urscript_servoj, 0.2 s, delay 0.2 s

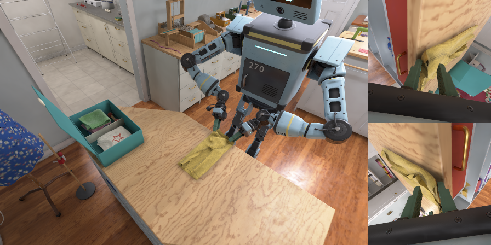R joints 77 33 -114 118 -8 -61 23, 427 -50 32, 73 38 -57, -62 0 -78, 31. L joints 66 37 -101 118 -8 -60 10, 427 61 30, 73 -36 -58, 61 -2 79, 30. Torso joints 503. Base. Camera 1090 324 818, -52 -49 -70, -69 72 0
servoj([1.3505, 0.5803, -1.9907, 2.0538, -0.1333, -1.0613, 0.3967]) # right
rq_move(182) # right
servoj([1.1482, 0.6496, -1.7628, 2.0627, -0.1326, -1.0516, 0.1664]) # left
rq_move(185) # left
set_torso([0.503])
set_base([0.000, 0.000, 0.0000])

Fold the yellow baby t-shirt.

servoj([1.3531, 0.5796, -1.9881, 2.0461, -0.1280, -1.0532, 0.3948]) # right
servoj([1.1507, 0.6497, -1.7612, 2.0570, -0.1286, -1.0461, 0.1646]) # left
set_base([0.000, 0.000, 0.0003])
